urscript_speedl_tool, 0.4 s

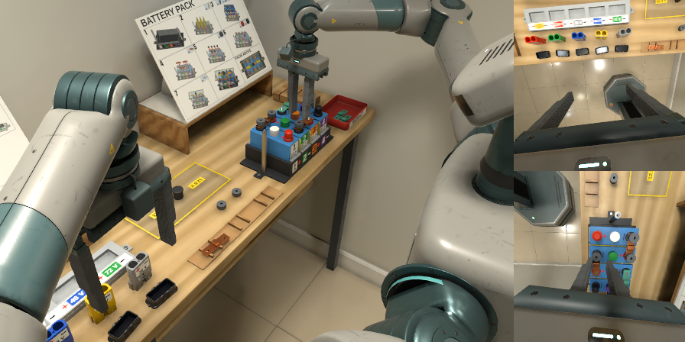R 116 647 1083, 0 100 0, -74 1 67, 33. L -169 511 431, 0 100 0, 53 0 85, 128. Base. Camera 803, 0 62 79, 100 0 0

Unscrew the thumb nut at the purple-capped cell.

speedl(in_tool([-0.104, 0.130, -0.005, 0.01, 0.00, 0.96]), a=5) # right
rq_move(189) # right
speedl(in_tool([0.000, 0.000, 0.000, 0.00, 0.00, 0.00]), a=5) # left
rq_move(0) # left
set_base([0.000, 0.000, 0.000])
